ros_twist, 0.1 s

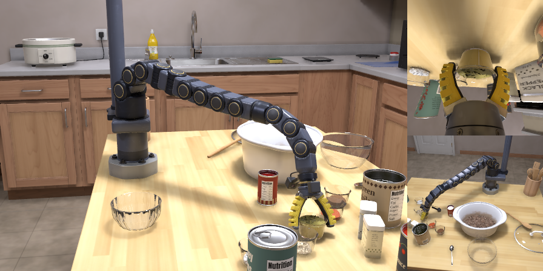R 419 -516 784, 1 -43 -90, 100 1 0, 64. Camera 42 -1417 1256, 13 96 -27, 99 -14 0

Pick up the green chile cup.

twist: {linear: {x: 0.000, y: 0.000, z: 0.000}, angular: {x: 0.00, y: 0.00, z: 0.00}}
gripper: {position: 0.054}
